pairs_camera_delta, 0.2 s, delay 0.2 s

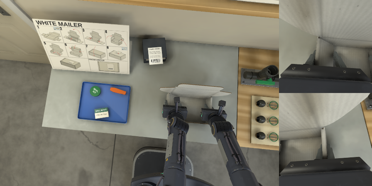R 356 71 1057, 4 -37 93, 100 9 -1, 9. L 169 52 1042, 4 -40 92, 100 9 -1, 55. Base. Camera 1078, 0 -15 -99

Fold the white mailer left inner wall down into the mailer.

R: position x=+0 y=+1 z=+13 rotation rx=+1.5 ry=+0.0 rz=+0.0 grip=-3 | L: position x=-2 y=-3 z=+5 rotation rx=-0.5 ry=+0.0 rz=+0.0 grip=-10 | base forward=+0 left=+0 turn_left=+0.0
